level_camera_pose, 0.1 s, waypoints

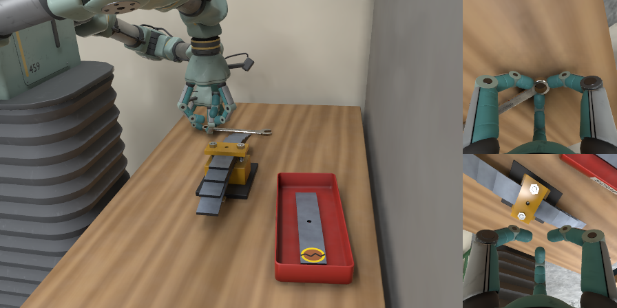R -60 356 901, 0 100 0, -21 0 -98, 27, tips 0 -22 132, 19 11 132, -18 11 132. L -97 526 1255, -8 100 2, -95 -8 29, 23, tips 0 21 133, 18 -9 130, -14 -9 129. Base. Camera 1368, -2 44 90, 100 4 0
R485589475500600500479500402027t500500500i500500500m500500500 L476631564492600502405492529023t500500500i500500500m500500500 B500500500

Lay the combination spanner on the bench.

R485589475500600500478500402027 L476633564491600502405491529007t501492495i483508487m512501492
